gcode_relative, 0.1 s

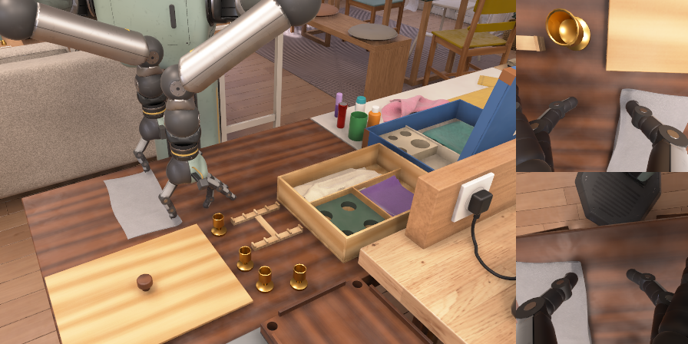R 280 31 829, 0 0 -100, -56 83 0, 66, tips 0 -43 145, 23 103 129, 0 41 147, -23 102 129. L 469 153 830, 0 -1 -100, 55 -83 1, 65, tips 0 42 145, 23 -103 129, 0 -41 147, -23 -103 129. Base. Camera 1321 400 1505, -83 -8 -55, -10 99 0

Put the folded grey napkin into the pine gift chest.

T1 G91 G1 X1.8 Y-2.3 Z5.4 A0.3 B-0.6 C1.3 S66.1
T2 G91 G1 X-1.3 Y0.4 Z6.1 A-0.3 B0.7 C0.8 S66.1
